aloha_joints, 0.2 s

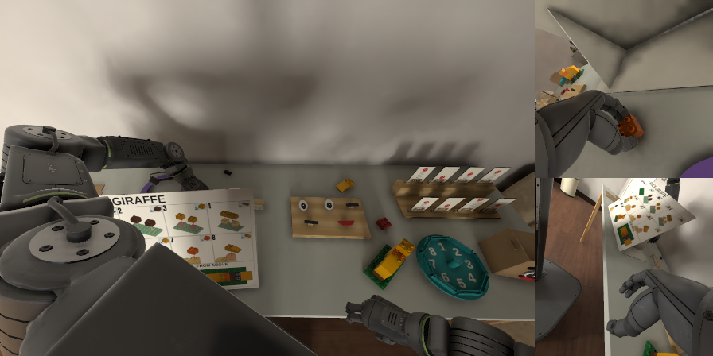R joints 90 60 -137 139 -133 24 -173, 264 -121 847, -1 0 -100, 7 100 0, 47, tips 13 9 104, 20 68 105, 5 69 105, -9 34 55, -18 32 50. L joints 56 79 -98 78 134 -62 -124, 333 446 778, 0 0 -100, 14 99 0, 26, tips 13 -19 104, 20 -58 105, 5 -58 105, -8 -34 52, -17 -33 47. Torso joints 740. Base. Head 31 50. Camera 118 41 1406, 55 33 -77, 52 -86 0
[0.985, 1.381, -1.717, 1.369, 2.342, -1.091, -2.167, 0.32, 0.013, -0.019, 0.104, 0.020, -0.058, 0.105, 0.005, -0.058, 0.105, -0.008, -0.034, 0.052, -0.017, -0.033, 0.047, 1.574, 1.043, -2.390, 2.419, -2.323, 0.419, -3.019, 0.58, 0.013, 0.009, 0.104, 0.020, 0.068, 0.105, 0.005, 0.069, 0.105, -0.009, 0.034, 0.055, -0.018, 0.032, 0.050, 0.740, 0.000, 0.000, 0.000, 0.541, 0.878]

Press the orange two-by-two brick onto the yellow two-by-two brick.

[0.985, 1.381, -1.717, 1.369, 2.342, -1.091, -2.167, 0.14, 0.015, -0.042, 0.097, 0.018, -0.045, 0.102, 0.004, -0.046, 0.101, -0.008, -0.034, 0.051, -0.017, -0.033, 0.046, 1.574, 1.043, -2.390, 2.419, -2.323, 0.419, -3.020, 0.58, 0.013, 0.009, 0.104, 0.020, 0.068, 0.105, 0.005, 0.069, 0.105, -0.009, 0.034, 0.055, -0.018, 0.032, 0.050, 0.740, 0.000, 0.000, 0.000, 0.541, 0.878]
